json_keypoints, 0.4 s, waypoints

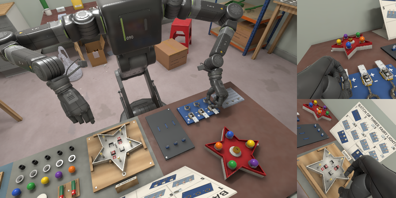R 397 -328 952, 0 0 -100, 94 34 0, 17, tips 15 24 124, 15 69 125, 7 43 74, -10 40 66, -21 39 60. L 467 224 809, 20 -42 -89, -98 -13 -16, 0, tips 18 -38 107, 19 -54 108, 6 -43 69, -10 -41 61, -21 -40 55. Base. Camera 817 -205 1420, -65 20 -74, 37 93 -8
{"right": {"points": [397.4, -328.6, 1072.1, 379.8, -334.7, 952.1, 414.3, -322.1, 952.0], "thumb": [15.1, 24.5, 124.4], "index": [15.5, 69.0, 125.4], "middle": [6.7, 43.3, 73.6], "ring": [-9.5, 40.0, 66.3], "little": [-21.5, 39.0, 59.5]}, "left": {"points": [443.8, 274.7, 915.5, 457.5, 222.9, 807.7, 477.1, 225.4, 810.8], "thumb": [17.7, -38.0, 106.7], "index": [18.7, -54.2, 108.3], "middle": [6.2, -43.3, 69.1], "ring": [-9.8, -40.8, 61.4], "little": [-21.0, -40.4, 55.2]}, "base": [0.0, 0.0, 0.000]}

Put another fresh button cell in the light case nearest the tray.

{"right": {"points": [397.3, -328.5, 1072.3, 379.6, -334.5, 952.3, 414.0, -321.9, 952.2], "thumb": [15.3, 24.8, 124.4], "index": [15.4, 68.9, 125.3], "middle": [6.7, 43.4, 73.8], "ring": [-9.6, 40.0, 66.5], "little": [-21.3, 39.1, 59.5]}, "left": {"points": [445.2, 275.2, 910.1, 459.0, 223.3, 802.3, 478.6, 225.9, 805.4], "thumb": [17.6, -41.9, 104.5], "index": [18.9, -51.3, 106.8], "middle": [6.1, -43.3, 69.0], "ring": [-9.9, -41.0, 61.3], "little": [-20.6, -40.4, 55.0]}, "base": [0.1, -0.1, 0.000]}
